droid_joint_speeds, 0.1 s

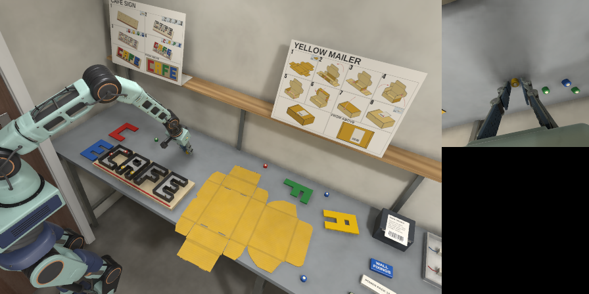R joints 26 61 11 83 -2 14 -21, 682 -181 805, 41 0 -91, -1 100 0, 28. Torso joints 394. Base. Camera -151 -836 1760, 66 36 -66, 52 -85 5

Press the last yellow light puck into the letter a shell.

[-0.35, 0.31, -0.31, -1.03, -0.02, 1.41, 0.24, 0.79, 0.000, 0.000, 0.000, 0.00]
